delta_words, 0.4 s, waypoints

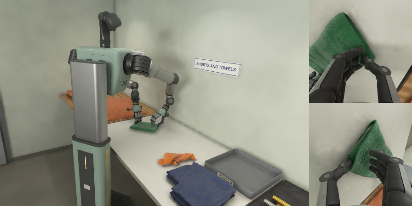R 43 683 1596, -50 82 -29, -72 -57 -40, 42, tips 0 -31 145, 23 29 146, 0 29 146, -23 29 147. L -121 685 1643, 11 98 -16, -54 20 82, 4, tips 0 10 146, 23 -2 146, 0 -12 148, -23 -3 146. Base. Camera 722, 1 30 95, 100 -5 0

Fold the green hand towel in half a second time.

R right 0 tipleft 1 open 2t500499500i500500500m500500500r500501500 L left 2 down 1 away 3 tipaway 3 tipleft 2 close 1t500503499i500491501m500502498r500493501 B500500500
